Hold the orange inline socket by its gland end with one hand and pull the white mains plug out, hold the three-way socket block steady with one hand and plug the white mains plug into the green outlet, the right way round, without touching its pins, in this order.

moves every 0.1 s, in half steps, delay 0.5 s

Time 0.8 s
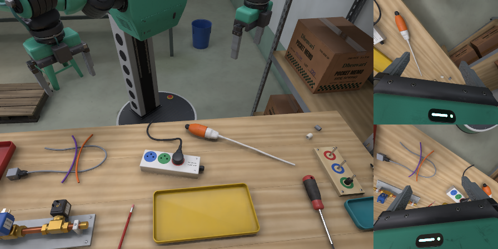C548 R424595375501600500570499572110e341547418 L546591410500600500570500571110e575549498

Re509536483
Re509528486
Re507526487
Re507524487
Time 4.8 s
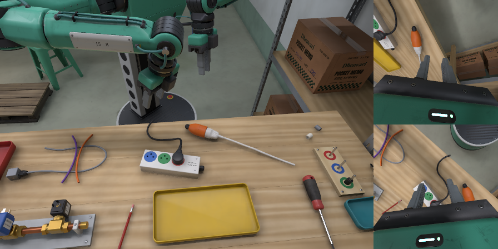C548 R478614377473596512557506582048e397555380 L514615414508596475553517583026e575555495

R586550509512490519500e633536525 L482548453483488500500
R582554510515490519500e635546534 L485550453480488500500
R569554508515490519500e624554539 L489550460482490501500
R554554507514490517500e608544546 L492546469484492501500
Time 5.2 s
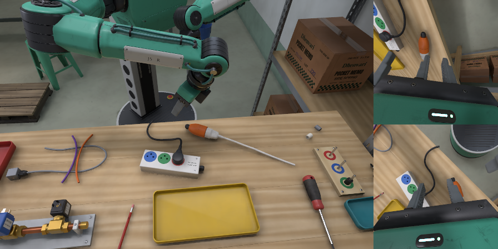C548 R498622378461591517550505586048e424557377 L507626407511593465546527585026e569561489

R532548505508492511500e584532538 L496536482490494501500
R517536503504496504500 L497528494
R504522501501498501500 L499514499
L500506500499500499500
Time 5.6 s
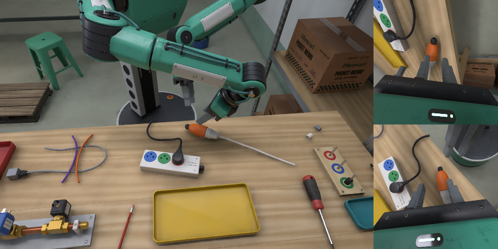C548 R515633380448582523543502590048e451564382 L503637397515588455538537585026e563568483

hold
L501498504
hold
hold
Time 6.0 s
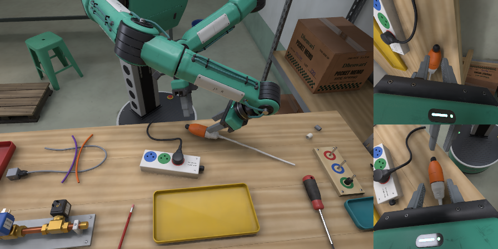C548 R522642380441577525539500592048e468571389 L502644393516585450535542584026e560574481

R499496504 L500496503
hold
R499496504 L500496506
hold
hold
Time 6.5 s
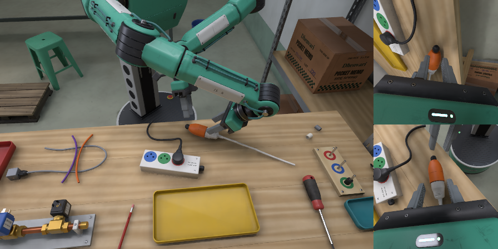C548 R522643380441577525539500592048e468572389 L502645393516585450535542584026e560574481

R503508503 L499508496
R506522503499498499500 L496520490500498500500
R506536503 L493530487
R503540500499498499500 L493534487
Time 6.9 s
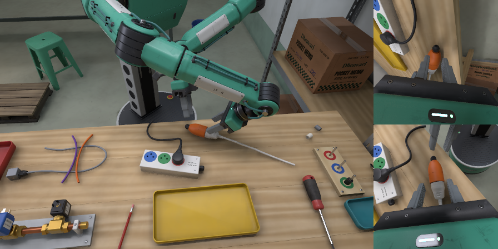C548 R522643380441577525538500592048e468572389 L502645393516585450535542584026e560574481

R501536501 L493532487
R500530503 L496526490
R499520504 L497518494
R499512504 L497512497
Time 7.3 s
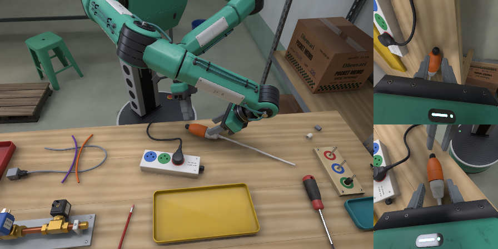C548 R523646380441577524538500593048e469574389 L502648391517585450534542584026e559576480

R500504503
R500500503 L499500501
hold
hold
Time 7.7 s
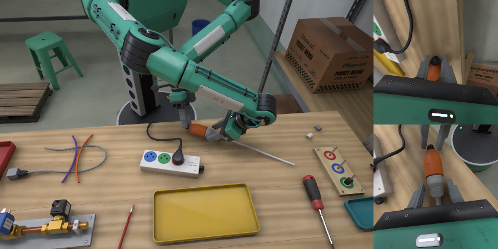C548 R523653380441577524537500593048e470579390 L501654389517585450534542584026e556580478

R499498501500500500460 L500496503500500500474
R499498501500500500460
R500498503500500500460
hold
hold
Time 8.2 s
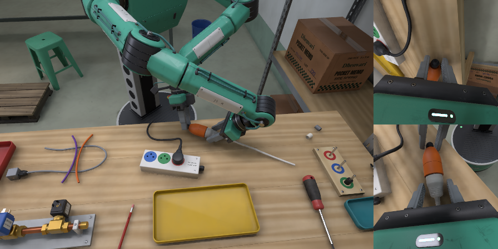C548 R523655380441577524537500593048e471580390 L500656388517585450534542584026e555582478

hold
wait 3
R504496501e517502509
R510496499
R517496497
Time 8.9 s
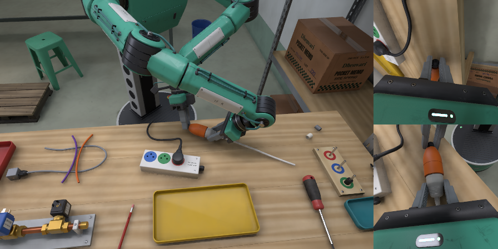C548 R523656380441577524537500593035e471580390 L500656388517585451534542584016e555582478

R518496496
R520496495
R520494495
R521494493 L481498510
R524494493
R527494493
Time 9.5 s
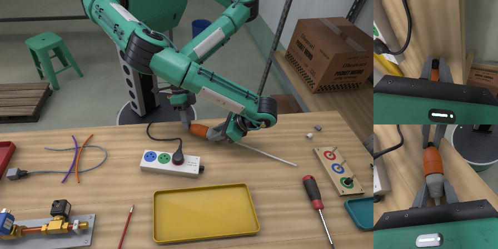C548 R524656379441577524537500593035e473580392 L502656387518585450534542584016e555582478

R527494493
R518494496
R510498499
hold
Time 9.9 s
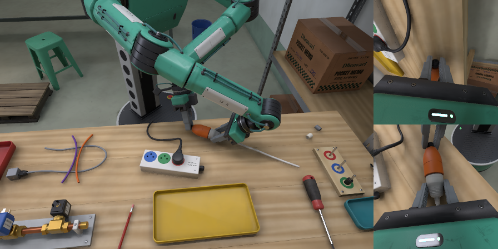C548 R526656379440576525538500593035e476582394 L503656387519584450534542584016e555581478

hold
R497496503
hold
R497492503 L500498503499500501510
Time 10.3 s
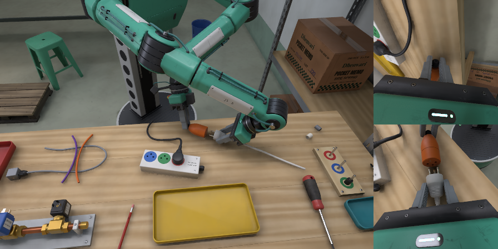C548 R530655377441577524537500593035e480584397 L500656388517585450534542584016e555582478

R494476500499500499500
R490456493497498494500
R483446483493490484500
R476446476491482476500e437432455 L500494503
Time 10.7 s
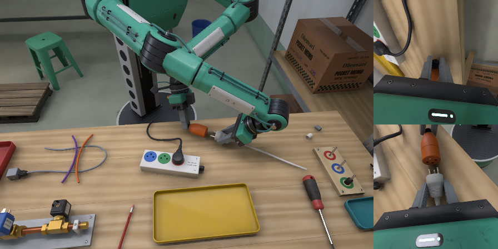C548 R531655377441577524537500593035e481584398 L500656388517585450534542584016e555582478

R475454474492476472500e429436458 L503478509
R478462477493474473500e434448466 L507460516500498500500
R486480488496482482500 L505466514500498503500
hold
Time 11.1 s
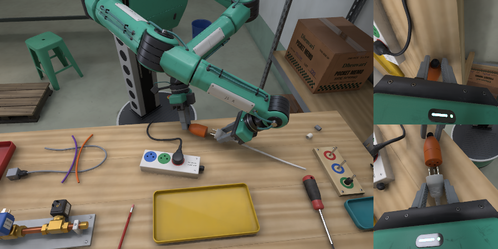C548 R531653376442578523537500593036e478580396 L501656388516585450534543584026e555582478

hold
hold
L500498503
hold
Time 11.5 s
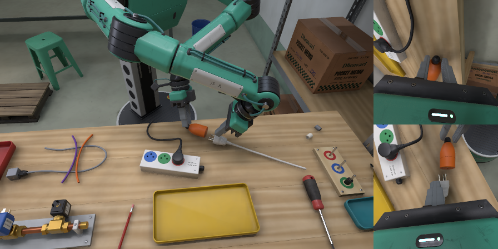C548 R526642370455589509521500598000e463567387 L501652389517585450534543584026e557579479

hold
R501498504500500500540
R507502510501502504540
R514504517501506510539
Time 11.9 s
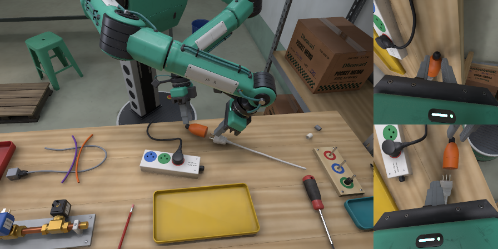C548 R525641370458591508519500598000e461565385 L501650390516585450533543584026e557578479

R517506520503512517500
R515508521505516523500
R511512520505516526500
R507518519504516527500
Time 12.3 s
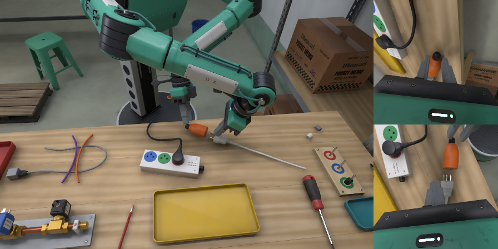C548 R525641370458591508519500598008e461565385 L501650390516585450533543584026e558578479

R503524514501512524500
R500532511501508518500
R498536507501504510500
R499540504500502503500
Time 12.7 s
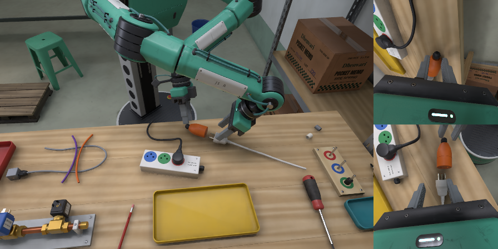C548 R528643373449585514526500597047e470570390 L501650390516585450533543584026e558578479

R499532504
R499522504
hold
hold
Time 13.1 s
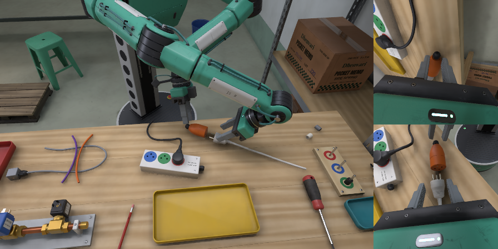C548 R530648375437575521535503594047e481580398 L501650390516585450533543584026e557578479

hold
R499498504
hold
hold
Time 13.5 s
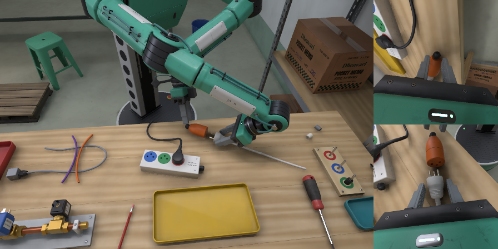C548 R530655375437574522536503593047e483586400 L501650390516585450533543584026e557578479

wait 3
R499498501499500499460
R499498501499500499460
R499496501499500499460
hold
hold
R497494503
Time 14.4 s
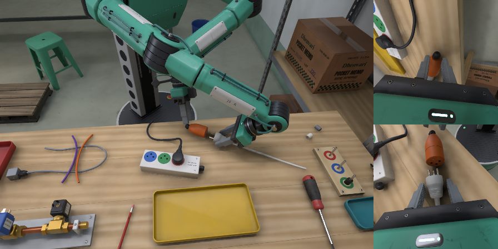C548 R530656375437574521535503593047e483586400 L501650390516585450533543584026e557578479

R494476500499500499500e497482497
R490456493497498494500
R483446483493490484500
R479446478493482476500 L499494504
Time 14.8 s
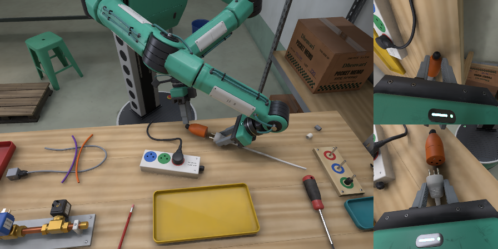C548 R530656375437575521535504593034e483586400 L501650390516585450533543584026e557578479

R476454478492476472500 L501480507499498501500
R479462481493474473500 L504466513499496504500
R481468483496472473500 L505464511494490511500
R481472480498470474500e435464473 L504472507490484518500
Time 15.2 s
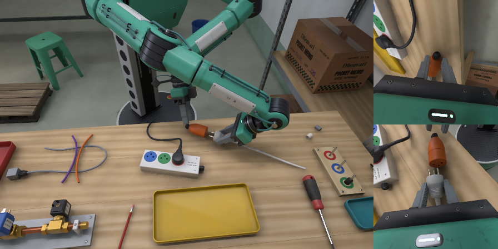C548 R529652374438576520535504594034e480581397 L501650390516585450533543584026e557578479

R476476478498470474500e431470475 L501478501488480522500
R475476480500472475500e428474477 L500482497490478524500
R474476478502472473500e425486477 L500486494491478522500
R474476478503470475500e423492480 L500486492491480522500
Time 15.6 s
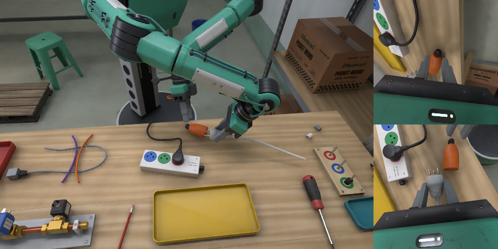C548 R525643369452587506520504598034e464567387 L502647391515585450531544584026e559576480

R471478481503470475500 L500488492490480524500
R471478481505472476500 L502488490490480524500
R469482482506472475500 L502488487490480524500
R469484482508470476500 L500490483491480525500
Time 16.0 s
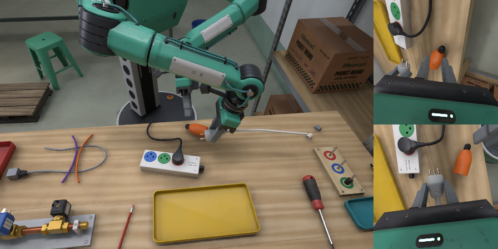C548 R520638365469595497500503600034e449560381 L502642391510583446513553584026e563578483

R468486484510470476500 L500492480491480525500
R468486487510470476500 L500492477491482525500
R468486490512472478500 L503492475492482524500
R468486490512472478500 L505492473494482525500
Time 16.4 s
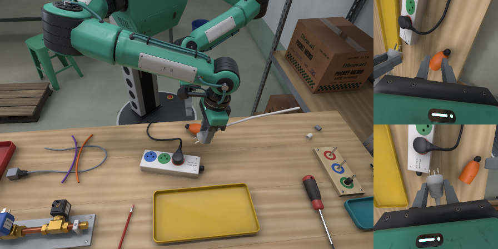C548 R515634360486599494481503598034e431558378 L502640389505581442493558581026e566582485

R469488491515470478500e448518503 L503494472492482527500
R468492492516470479500 L502496470492482527500
R469492494517470481500 L502496468492482527500
R469492497517470481500 L503496466494482525500
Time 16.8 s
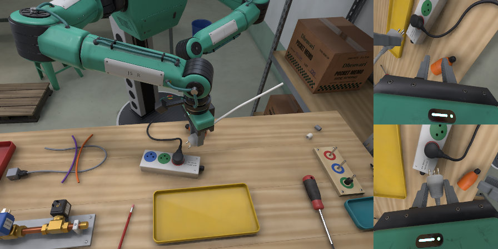C548 R509631356504600499461502592034e414561376 L502638385500578437471560575026e567588486

R469494499519472482500 L503496466495482527500
R470494501519472482500 L502498465494482528500
R472496502520470483500 L503498463494482528500
R474496502521470485500 L503500463495484527500
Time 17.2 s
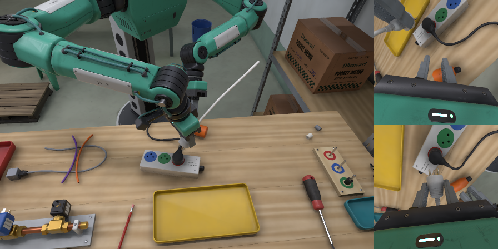C548 R501629354521597513441502580034e402565377 L503637377493574433448555566026e566594487

R476500504523470486500 L503498463495484527500
R477500505523470486500 L503500463497484528500
R479502507523470489500e531514495 L505500465497484528500
R480500505524470491500 L503502466497486528500
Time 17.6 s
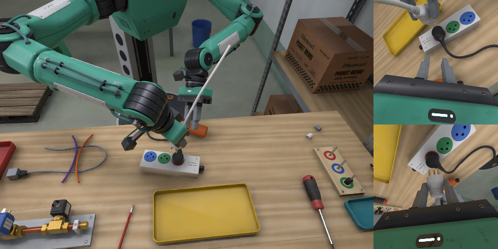C548 R496628353528592528427501568034e396570378 L503637371489571430433546558026e562600486

R481502507523470492500 L505504468497486528500
R484506507523472492500 L503502469497486528500
R486508508520474495500 L500504475497486525500
R487510507518476496500 L502504479497488523500
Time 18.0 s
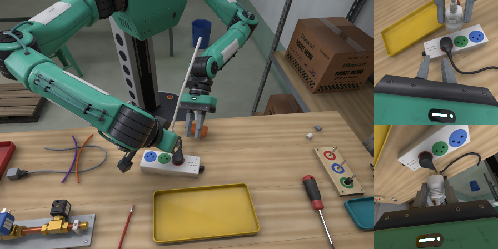C548 R490628352529581551413501549034e397574377 L504638361483565426417531546026e558605484

R491516508513482499500 L502508484498492518500
R494520508506490500500 L503508489500494511500
R496512507
R499502504500498500500 L497498503499500501500
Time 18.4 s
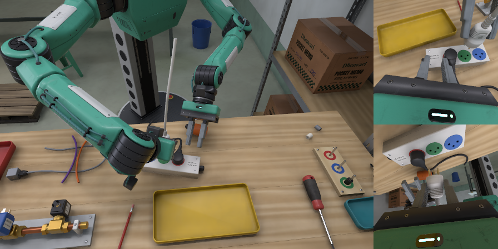C548 R486629353521569569404501529034e404578376 L505639353478560423408513537026e552609482

hold
hold
L500498503
R497496503
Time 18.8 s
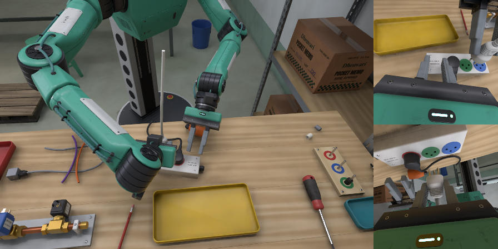C548 R484633354513562578401500516034e410582376 L506641349475556421405500530026e548612481

hold
hold
hold
hold
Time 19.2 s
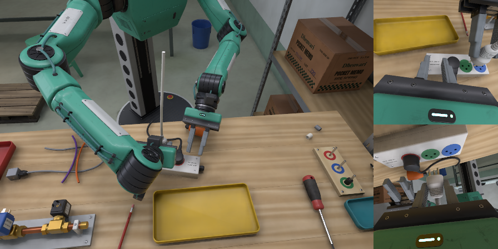C548 R484634354512562578401500515034e411582376 L506641349475556421405500530026e548612481

hold
R503506500 L494510500500498500491
R503516497500498497500 L492522497
R501524499 L493532498
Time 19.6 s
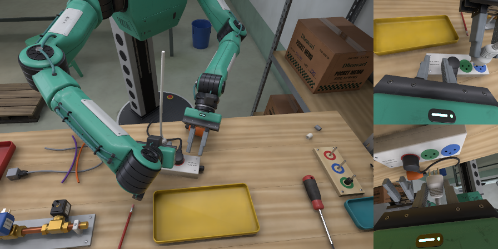C548 R483634354512562578401500516034e411582376 L506641349475556421405500530026e548612481

R499522501e520508498 L499530501
R500516503 L499524504
R500508503 L499514504
L499508504
R500500503
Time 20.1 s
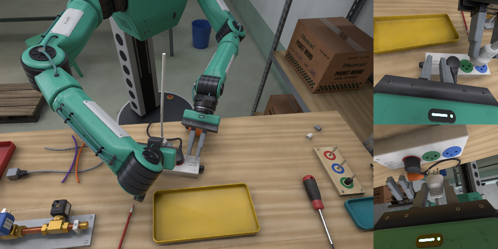C548 R484635353512562578401500515034e412583376 L505643348475556421404500529017e546613481

hold
hold
hold
hold
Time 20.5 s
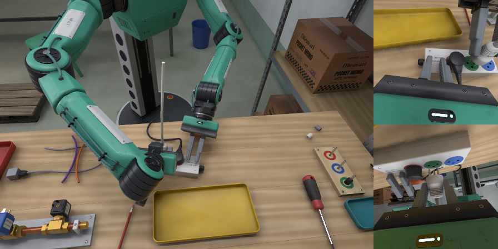C548 R484640353512561578401501515034e413584376 L504649348476556421404500529017e544615481

hold
R501496501
hold
hold
hold
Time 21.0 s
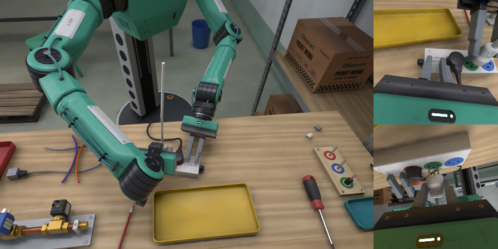C548 R484640353512561578401501515034e414584376 L504649348475555420404500530017e544616481

R499500504 L501506504
R499504504503498500500
R499508504 L501508504
R500510503
R500512503
R500514503
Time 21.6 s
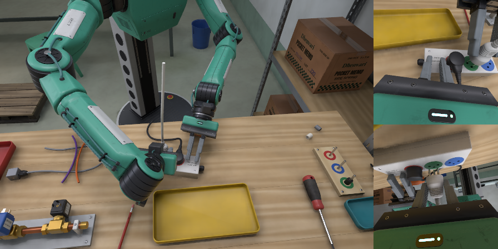C548 R484640353512561578401501515034e414584376 L504649348475555420404500530017e544616481

R500518503
R500522503
R500526503
R500532503497500503500
